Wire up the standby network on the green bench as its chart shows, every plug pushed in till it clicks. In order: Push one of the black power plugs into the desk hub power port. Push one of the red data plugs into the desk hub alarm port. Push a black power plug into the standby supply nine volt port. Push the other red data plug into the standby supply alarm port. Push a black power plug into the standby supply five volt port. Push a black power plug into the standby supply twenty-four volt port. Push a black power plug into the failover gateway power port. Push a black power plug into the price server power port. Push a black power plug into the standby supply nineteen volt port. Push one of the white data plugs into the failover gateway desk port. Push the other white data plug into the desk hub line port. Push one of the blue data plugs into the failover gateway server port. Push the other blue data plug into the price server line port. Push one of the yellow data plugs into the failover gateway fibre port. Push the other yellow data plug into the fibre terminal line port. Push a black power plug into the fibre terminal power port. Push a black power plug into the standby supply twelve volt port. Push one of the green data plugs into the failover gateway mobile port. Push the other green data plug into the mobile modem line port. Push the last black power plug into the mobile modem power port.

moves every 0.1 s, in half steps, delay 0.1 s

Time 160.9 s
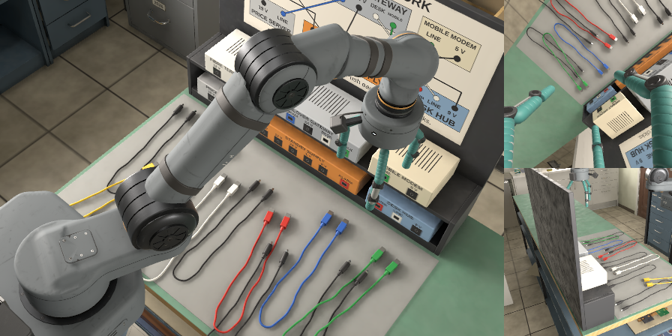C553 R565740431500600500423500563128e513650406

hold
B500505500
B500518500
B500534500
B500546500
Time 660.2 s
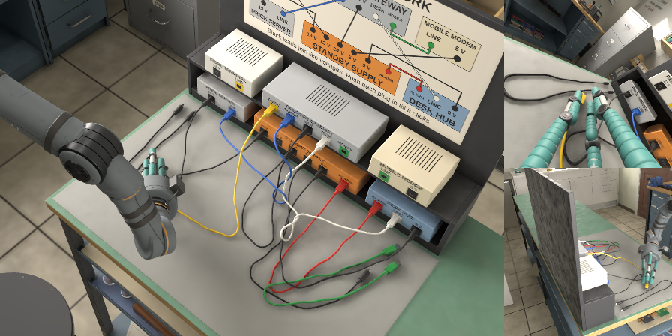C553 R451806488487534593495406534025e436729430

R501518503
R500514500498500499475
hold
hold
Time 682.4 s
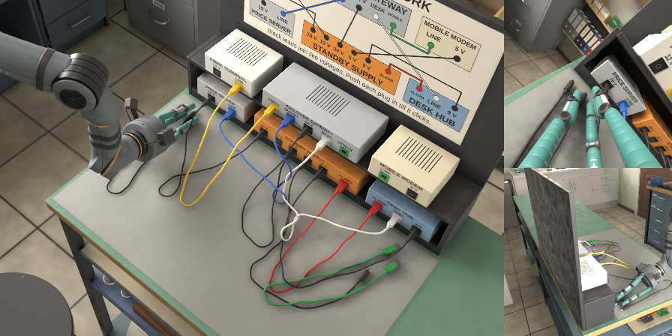C553 R470808527554534577519406528028e425723471

R499516502
R496516503
hold
hold
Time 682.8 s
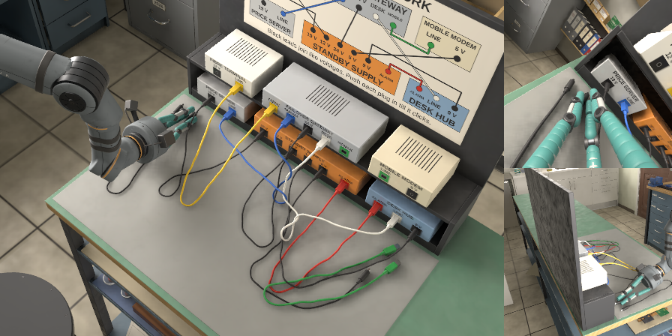C553 R470809527554533577519406527015e425725471

R496508503
R496500503
R496480503
R495456502
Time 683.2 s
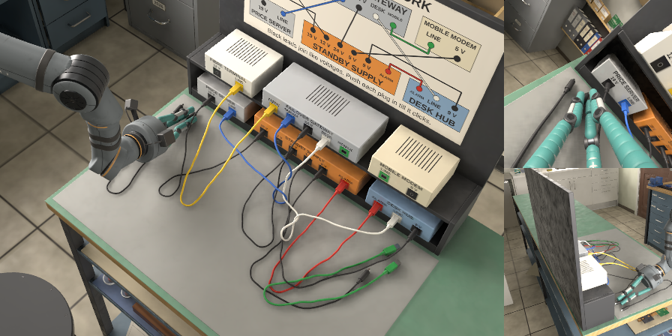C553 R469809527554535577520406528014e425724471

R496446498
R496452498
R500472500
hold
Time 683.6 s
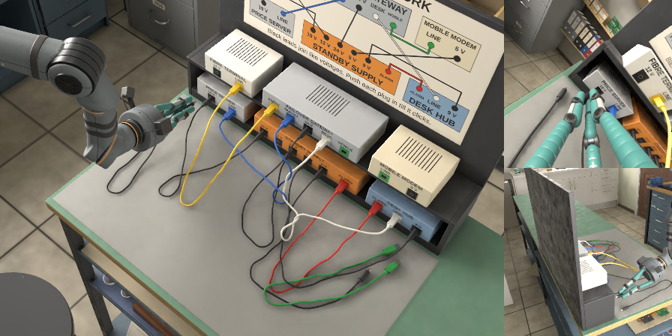C553 R469798527554535577520406529014e425714471

hold
hold
hold
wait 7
R506476492500502500500
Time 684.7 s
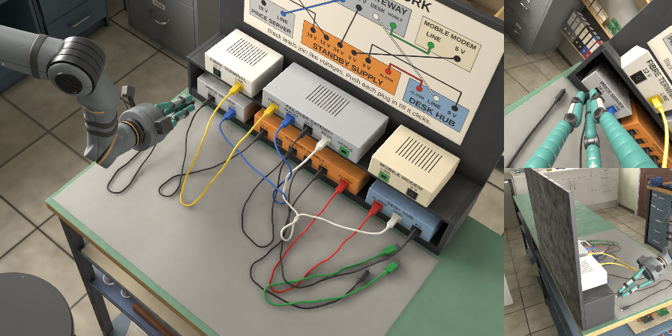C553 R469798527554535577520406528014e426713471

R512450484500504500500
R515428476500506500500
R517416473501506498500
R524414476501506498500
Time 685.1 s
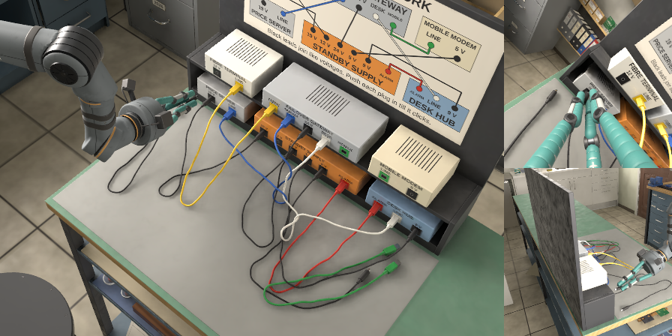C553 R472786523557535575521406528014e424699468

R529422485502506501500
R531454504502504501500
R531486519
R520502518e513504515
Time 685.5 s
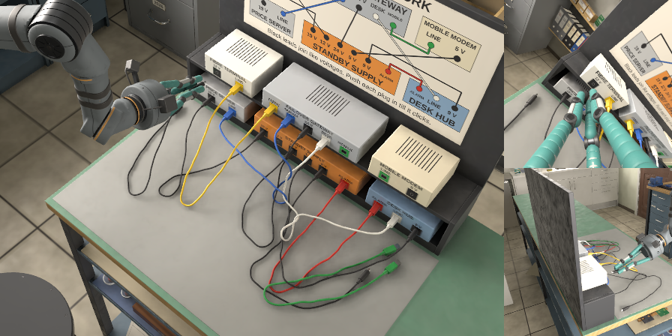C553 R477773521559535573522406527014e423689469

R509502509
hold
hold
hold
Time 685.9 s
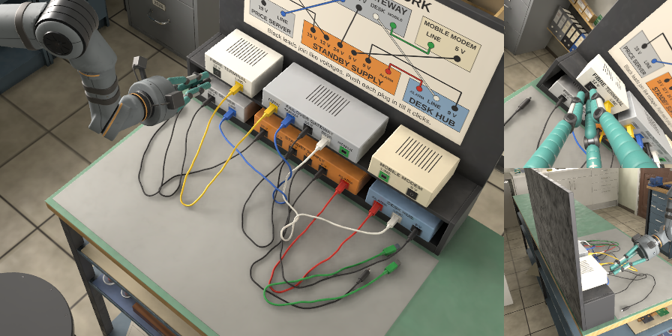C553 R480774523559535573522406527014e425689471

hold
hold
hold
hold
hold
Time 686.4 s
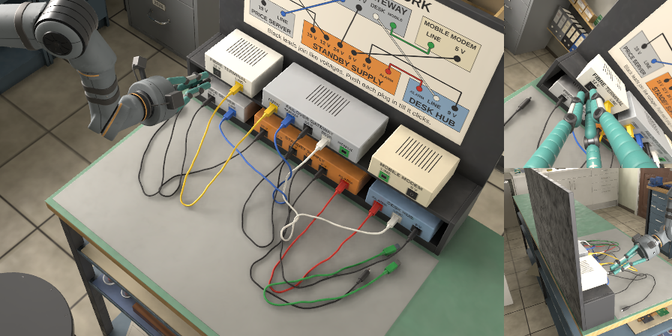C553 R480774523559535573522406527014e425689471

hold
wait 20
R506498507504492497500
R513496515504486495500
R515498516504490497500
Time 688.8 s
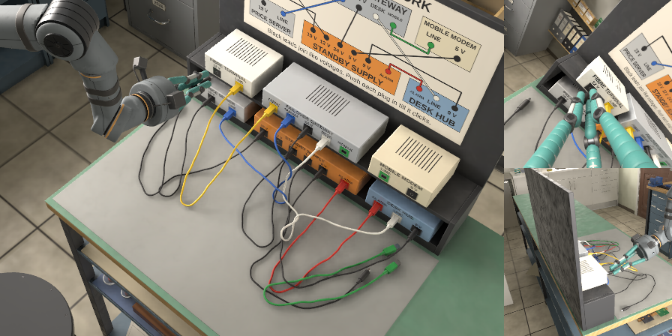C553 R480773524557533575520406526014e426690471

R509500513
R506500511
R507498510
R509500509
